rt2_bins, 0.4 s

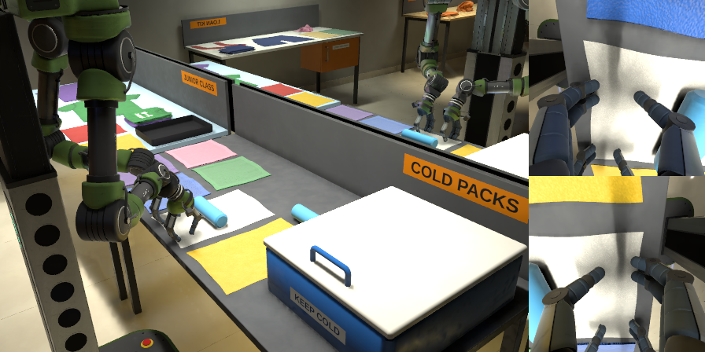R 282 -73 820, 0 0 -100, -100 -1 0, 36, tips 0 -25 144, 12 27 146, -12 27 146. L 292 68 820, 0 0 -100, 100 0 0, 48, tips 0 33 145, 12 -32 147, -12 -32 147. Base. Camera -240 -1343 1644, 50 75 -42, 82 -57 -4

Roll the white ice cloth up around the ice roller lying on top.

0 128 129 128 128 128 128 159 128 127 128 128 129 128 128 129 128 128 128 128 128 128 128 158 128 128 128 128 128 128 128 128 128 128 128 128
